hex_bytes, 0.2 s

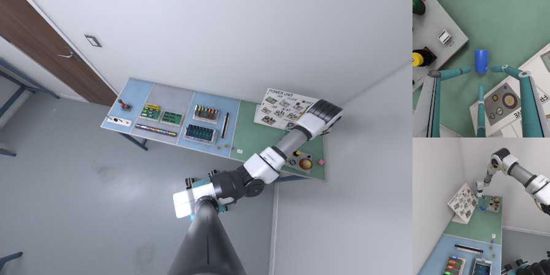R 664 1033 406, 0 100 0, 2 0 100, 54, tips 0 -34 200, 29 17 200, -29 17 200. Base. Camera 1926, -1 93 36, 100 1 0

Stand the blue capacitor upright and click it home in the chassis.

8007F7893800800800B07800800800800800800800800800800800800
